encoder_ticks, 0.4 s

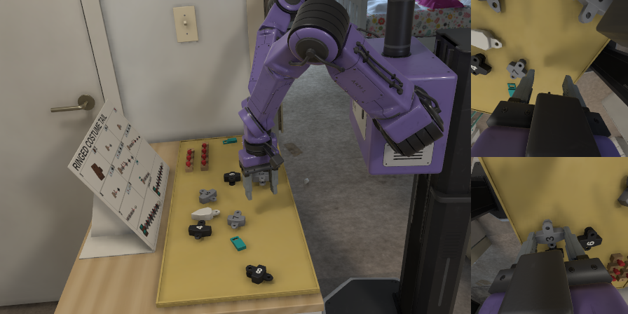R joints 129 7 43 113 -44 -52 -9, 395 -32 831, 0 0 -100, 99 14 0, 55. L joints 143 13 32 123 -36 -46 4, 390 107 862, 0 0 -100, -93 -36 0, 59. Torso joints 686. Base. Camera 328 1081 1500, 11 -87 -48, -99 -8 -8
3520,2128,2541,3337,1550,1462,1944,55,3676,2201,2417,3451,1638,1520,2099,59,686,0,0,2048

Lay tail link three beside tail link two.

3509,2117,2533,3333,1535,1479,1948,42,3675,2202,2417,3451,1638,1520,2099,59,686,0,0,2048
